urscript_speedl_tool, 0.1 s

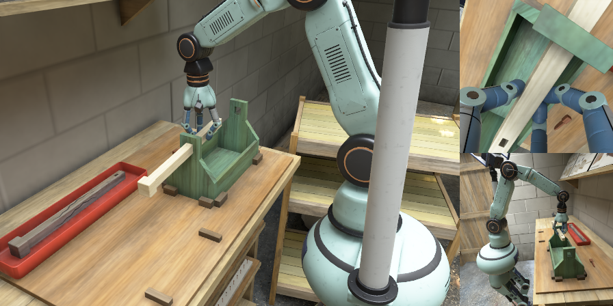R -62 489 989, 6 100 -2, -90 7 44, 17, tips 0 -23 146, 9 10 143, -9 10 142. Base. Camera 676, 2 48 87, 100 -4 0

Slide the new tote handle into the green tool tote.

speedl(in_tool([-0.166, 0.002, 0.002, 0.00, 0.00, 0.00]), a=5)
rq_move(251)
set_thumb([0.000, 0.000, 0.000])
set_index([0.003, -0.014, 0.004])
set_middle([-0.008, -0.012, 0.005])
set_base([0.000, 0.000, 0.00])
